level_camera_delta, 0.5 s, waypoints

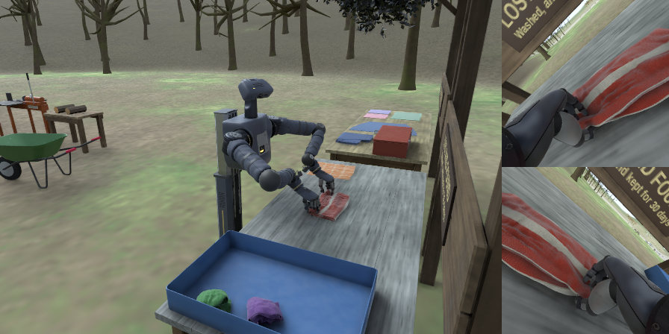R 299 797 1519, 11 99 -7, 86 -13 -49, 19, tips 15 23 124, 15 71 126, 6 43 74, -10 40 66, -21 39 59. L 420 797 1728, 12 99 -6, -86 13 49, 13, tips 15 -28 124, 15 -69 125, 7 -44 74, -10 -40 66, -22 -39 59. Base. Camera 1616, -1 34 94, 100 2 0

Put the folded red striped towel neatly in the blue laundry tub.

R506501496500500501481t500507500i501488499m500500499r500500500l499500500 L505502497500500500490t499495500i501511500m500500500r500500499l501500499 B500500500
